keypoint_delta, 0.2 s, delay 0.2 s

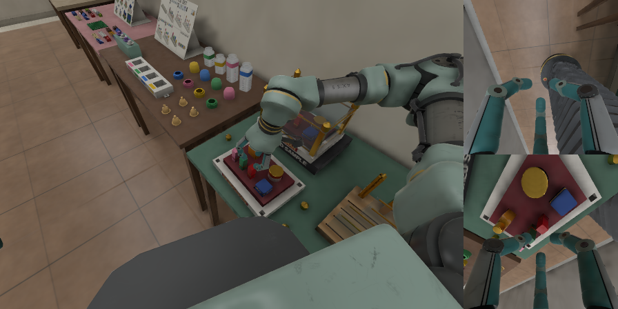R 66 485 368, -17 98 10, -63 -3 -77, 35, tips 0 -26 146, 22 13 146, -22 13 147. L -418 362 66, 0 100 0, 46 0 89, 34, tips 0 25 146, 21 -13 147, -22 -13 147. Base. Camera 635, 0 79 62, 100 0 0

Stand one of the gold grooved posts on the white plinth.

R502501500501500504496500497t500500500i500500500m500500500 L501500500t500500500i500500500m500500500 B508517465
